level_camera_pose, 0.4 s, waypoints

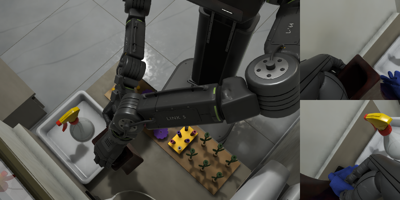R -167 945 289, 20 16 -97, -87 49 -10, 8, tips 11 26 106, 17 47 107, 2 47 107, -11 39 103, -24 40 92. L -152 833 207, 8 99 8, 81 -11 57, 55, tips 14 -6 104, 17 -74 105, 3 -73 106, -10 -73 103, -23 -74 91. Base. Camera 1912, -6 92 38, 100 6 0
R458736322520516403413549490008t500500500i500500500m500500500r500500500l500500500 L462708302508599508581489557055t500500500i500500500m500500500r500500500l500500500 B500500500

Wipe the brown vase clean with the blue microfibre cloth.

R454727321503522402409541506000t503522492i499486495m501491496r500499499l500501500 L457710302505599514559486579041t502459489i500524497m500512498r500504500l499502501
